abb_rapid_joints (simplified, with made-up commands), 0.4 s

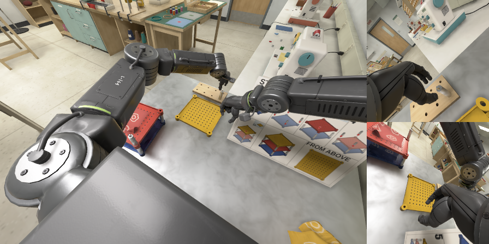R joints 116 17 -122 106 93 -28 28, 466 61 167, -3 -2 -100, 47 88 -3, 18, tips 13 18 104, 13 61 105, 5 37 62, -8 34 55, -19 34 49. L joints 90 29 -106 68 64 -43 50, 706 160 110, 8 -1 -100, -99 9 -8, 31, tips 13 -17 105, 20 -61 105, 5 -61 105, -8 -34 55, -18 -33 50. Torso joints 701. Base. Head 32 54. Camera 117 39 561, 49 31 -81, 53 -85 0
T_ROB_R: MoveAbsJ [115.8,16.9,-122.3,106.1,92.7,-27.9,27.7], v10, fine, tool0;
T_ROB_R: g_MoveTo 18.3;
T_ROB_R: Set_thumb [12.6,17.9,104.3];
T_ROB_R: Set_index [12.5,60.7,105.1];
T_ROB_R: Set_middle [5.2,36.8,62.3];
T_ROB_R: Set_ring [-8.4,34.3,55.2];
T_ROB_R: Set_little [-18.5,33.6,49.3];
T_ROB_L: MoveAbsJ [89.9,28.7,-106.0,67.6,63.9,-42.9,50.5], v10, fine, tool0;
T_ROB_L: g_MoveTo 31.4;
T_ROB_L: Set_thumb [12.9,-17.5,104.8];
T_ROB_L: Set_index [20.3,-61.5,105.1];
T_ROB_L: Set_middle [5.3,-61.4,105.4];
T_ROB_L: Set_ring [-8.4,-34.1,55.4];
T_ROB_L: Set_little [-18.0,-32.8,50.1];
Set_torso [700.9];
Set_base [0.0,0.0,0.0];
Set_head [32.0,54.1];

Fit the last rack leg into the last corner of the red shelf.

T_ROB_R: MoveAbsJ [115.8,17.0,-122.3,106.1,92.8,-27.9,27.6], v10, fine, tool0;
T_ROB_R: g_MoveTo 18.1;
T_ROB_R: Set_thumb [12.9,17.5,104.0];
T_ROB_R: Set_index [12.4,60.9,104.6];
T_ROB_R: Set_middle [5.1,36.9,62.5];
T_ROB_R: Set_little [-18.4,33.6,49.4];
T_ROB_L: MoveAbsJ [88.9,26.9,-105.7,64.8,63.6,-42.2,50.1], v30, fine, tool0;
T_ROB_L: g_MoveTo 31.7;
T_ROB_L: Set_thumb [12.8,-17.6,104.8];
T_ROB_L: Set_middle [5.3,-61.9,105.4];
T_ROB_L: Set_ring [-8.4,-34.0,55.5];
T_ROB_L: Set_little [-17.8,-32.9,50.2];
Set_base [-0.1,0.1,0.0];
